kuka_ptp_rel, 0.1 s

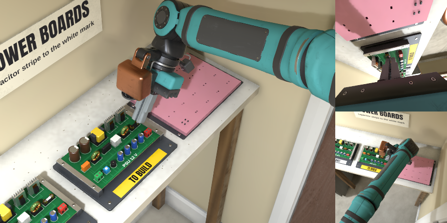R joints 6 14 98 34 80 -114, 751 48 46, -8 56 -83, -99 -14 0, 3. Camera 173 539 873, 48 -48 -73, -68 -73 3

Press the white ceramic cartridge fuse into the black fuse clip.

PTP_REL {A1 -0.03, A2 0.12, A3 0.10, A4 0.03, A5 -0.21, A6 -0.10}
GRIP(0.0)
